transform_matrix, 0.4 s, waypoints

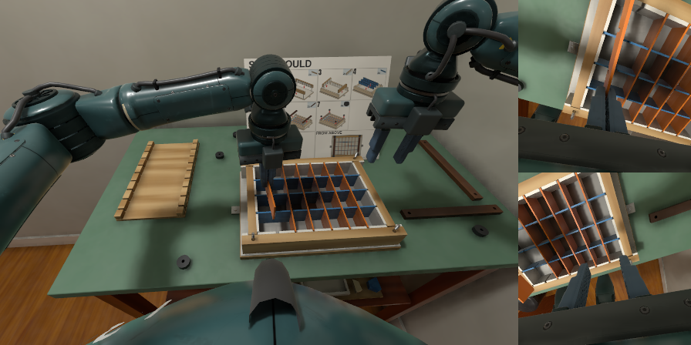R 428 -218 210, 0 0 -100, 0 -100 0, 41. L 421 2 137, 0 0 -100, 22 -98 0, 2. Base. Head 3 46. Camera 110 3 480, 70 3 -72, 5 -100 0
right matrix: 1.000 0.001 -0.004 0.428 0.001 -1.000 -0.004 -0.218 -0.004 0.004 -1.000 0.210; gripper: 0.041
left matrix: 0.976 0.218 0.002 0.421 0.217 -0.976 0.004 0.002 0.003 -0.003 -1.000 0.137; gripper: 0.002
base: 0.000 0.000 0.000
head: 0.049 0.801

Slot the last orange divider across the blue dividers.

right matrix: 1.000 0.001 -0.004 0.428 0.001 -1.000 -0.005 -0.218 -0.004 0.005 -1.000 0.210
left matrix: 0.993 0.118 0.002 0.415 0.118 -0.993 0.003 -0.016 0.002 -0.003 -1.000 0.108; gripper: 0.000
head: 0.051 0.801
